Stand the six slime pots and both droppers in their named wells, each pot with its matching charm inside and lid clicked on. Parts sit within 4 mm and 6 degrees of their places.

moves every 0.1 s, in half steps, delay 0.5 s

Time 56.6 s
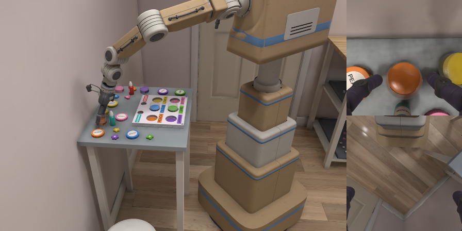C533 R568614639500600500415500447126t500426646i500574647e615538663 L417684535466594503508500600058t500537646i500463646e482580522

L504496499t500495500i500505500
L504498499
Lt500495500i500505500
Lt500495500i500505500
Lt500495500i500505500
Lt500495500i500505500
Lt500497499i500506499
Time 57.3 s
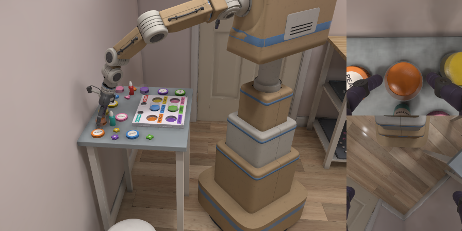C533 R568614639500600500415500447126t500426646i500574647e615537663 L417686535466594503508500600056t500536646i500464646e482582523

Lt500493498i500512497
L504492500t500489497i500517495
L504476500
L504456500t500488497i500517496
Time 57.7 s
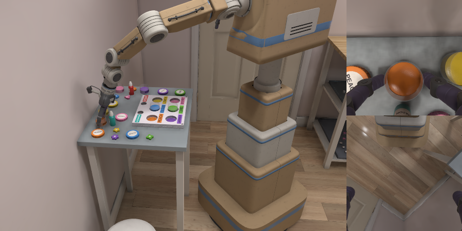C533 R568614639500600500415500447126t500426646i500574647e615537663 L417686535466594503508500600044t500530646i500469647e482582523

L506426500
L514402499
L530392499
L550402502500500500500
L574434503e536464445
L597464504
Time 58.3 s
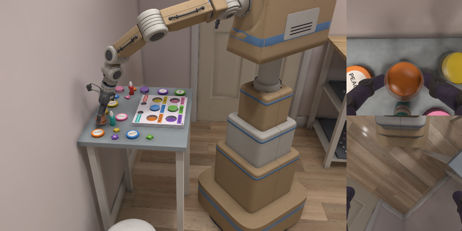C533 R568614639500600500415500447126t500426646i500574647e615537663 L418682536466594503508500600042t500529646i500471646e483579521

L608486506
L610496506
L614502506
L614510504
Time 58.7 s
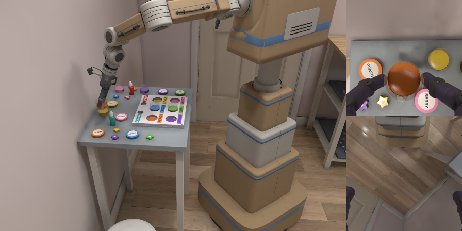C533 R568614639500600500415500447126t500426646i500574647e615537663 L423663536465594503507500600042t500529646i500471646e488567510

L610522506e516496485
L601536505
L584556505
L566572504
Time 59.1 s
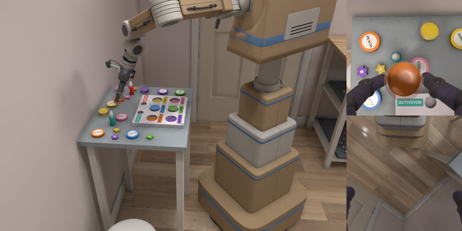C533 R568614639500600500415500447126t500426646i500574647e615537663 L443658537465594503507500600042t500529646i500471646e496561500

L544572502
L522556500
L508530499
hold
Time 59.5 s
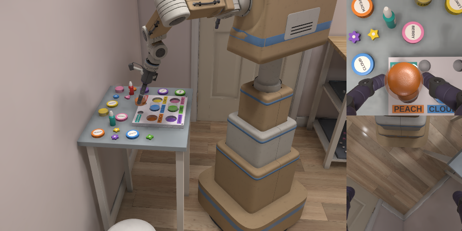C533 R568614639500600500415500447126t500426646i500574647e615537663 L465663538465594502507500600042t500529646i500471646e500559497

hold
hold
hold
L499500498
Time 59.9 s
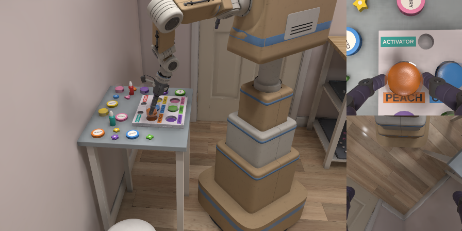C533 R568614639500600500415500447126t500426646i500574647e615537663 L474678539466594502507500600042t500529646i500471646e494565503

L499504498
L502508499
L504508499
L502506499
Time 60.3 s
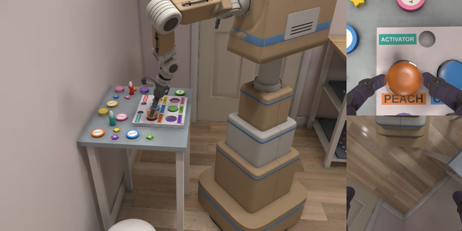C533 R568614639500600500415500447126t500426646i500574647e615537663 L474679539466594503507500600042t500529646i500471646e493566503

L502506499
L503506501
L504506500
L504506499
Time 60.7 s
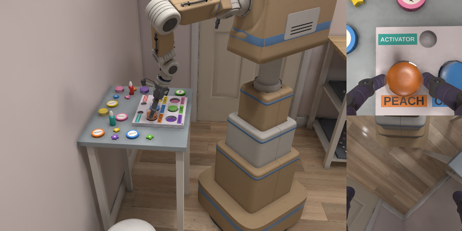C533 R568614639500600500415500447126t500426646i500574647e615537663 L474681539466594503508500600042t500529646i500471646e492567504

L502506499
hold
hold
hold
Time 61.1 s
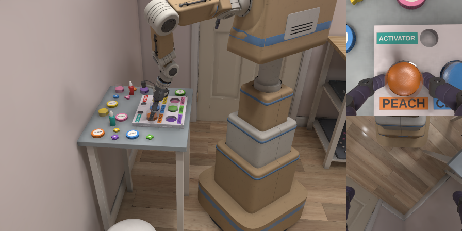C533 R568614639500600500415500447126t500426646i500574647e615537663 L474683539466594503508500600042t500529646i500471646e491568505

Lt500494499i500509499
L504494499t500501500i500501500
Lt500502500i500498500
L502496499t500504500i500496500
